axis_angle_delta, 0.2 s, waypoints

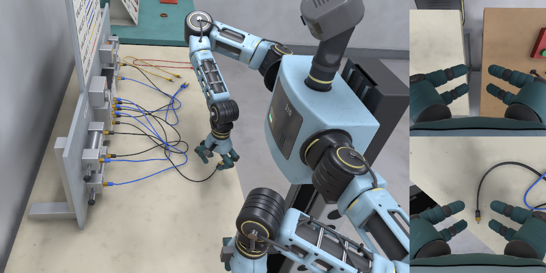R 252 -94 45, 0 0 -100, 81 -59 0, 36, tips 19 -26 111, 19 26 110, -19 26 110, -19 -26 110. L 295 374 191, 0 0 -100, 1 100 0, 28, tips 19 22 109, 19 -22 109, -19 -22 109, -19 22 109. Base. Camera 472 675 842, -17 -74 -65, -99 13 11

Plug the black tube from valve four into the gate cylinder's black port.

right position: -0.1 -0.1 -2.4; rotation: 0.16 -0.25 0.96 0.9; gripper: 2.9; thumb: 0.0 0.3 -0.1; index: 0.0 -0.4 -0.1; middle: 0.0 -0.4 -0.1; ring: 0.0 0.4 -0.1
left position: 0.0 -0.1 -0.1; rotation: -0.73 -0.69 -0.01 0.4; gripper: 2.8; thumb: 0.0 0.0 0.0; index: 0.0 0.0 0.0; middle: 0.0 0.0 0.0; ring: 0.0 0.1 0.0
base: 0.0 0.0 0.0
